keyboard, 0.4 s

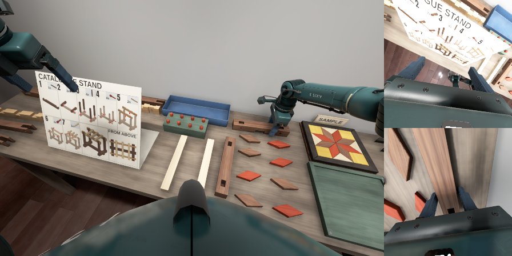R 355 528 474, 0 100 1, 18 -1 98, 51. L -351 219 336, 0 96 26, 100 0 0, 106. Base. Head 0 48. Camera 1351, 0 74 67, 100 0 0

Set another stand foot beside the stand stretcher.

R> x21 L> x55
